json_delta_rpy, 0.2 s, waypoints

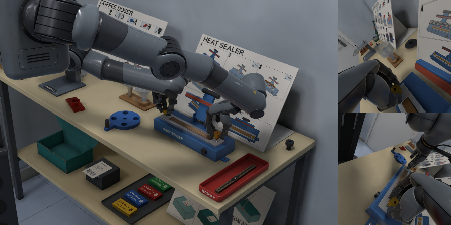R 593 -116 85, 1 -1 -100, -47 89 -1, 16, tips 17 30 123, 25 62 125, 6 63 124, -14 43 56. L 507 99 80, 1 0 -100, 18 -98 0, 16, tips 16 -30 123, 25 -64 124, 6 -62 123, -14 -43 56. Base. Camera -170 -1378 1001, 37 79 -50, 91 -41 2

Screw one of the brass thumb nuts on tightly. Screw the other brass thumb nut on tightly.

{"right": {"position": {"x": -1.2, "y": -0.5, "z": -2.0}, "rotation": {"roll": -0.1, "pitch": 0.1, "yaw": 0.0}, "grip": 0.02, "thumb": {"thumb_x": 2.1, "thumb_y": 16.8, "thumb_z": -4.9}, "index": {"index_x": -1.0, "index_y": -9.2, "index_z": -2.9}, "middle": {"middle_x": 0.0, "middle_y": -7.2, "middle_z": -2.9}, "ring": {"ring_x": 0.2, "ring_y": -0.4, "ring_z": 0.4}}, "left": {"position": {"x": 0.3, "y": -0.5, "z": -0.4}, "rotation": {"roll": 0.0, "pitch": 0.1, "yaw": 0.0}, "grip": 0.01, "thumb": {"thumb_x": 2.8, "thumb_y": -18.7, "thumb_z": -5.9}, "index": {"index_x": -1.0, "index_y": 12.3, "index_z": -3.8}, "middle": {"middle_x": 0.0, "middle_y": 5.0, "middle_z": -1.7}, "ring": {"ring_x": 0.2, "ring_y": 0.8, "ring_z": 0.7}}}
